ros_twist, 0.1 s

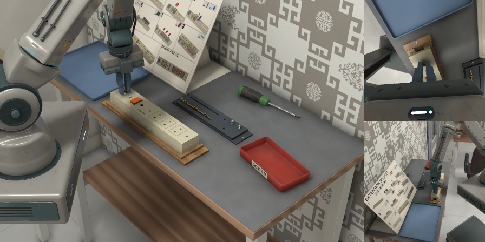R 251 352 63, 1 -1 -100, 91 41 0, 8. Base. Camera 434 -976 951, -1 80 -60, 100 1 -1

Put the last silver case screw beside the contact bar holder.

twist: {linear: {x: 0.000, y: 0.000, z: 0.000}, angular: {x: -0.01, y: 0.01, z: 2.11}}
gripper: {position: 0.000}
cmd_vel: {linear: {x: 0.000, y: 0.000}, angular: {z: 0.00}}
